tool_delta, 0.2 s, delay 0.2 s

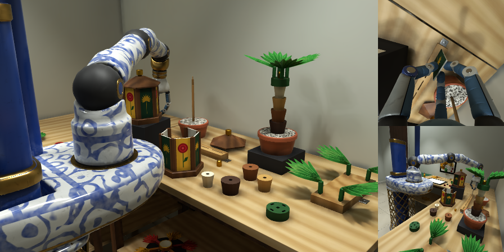R -139 373 1475, -9 99 10, 73 0 68, 14, tips 0 -15 146, 13 7 147, -13 7 147. Base. Camera 1247, -1 29 96, 100 2 0

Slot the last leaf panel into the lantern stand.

R499499504500500500486t500505500i495496500m506496499 B500500500
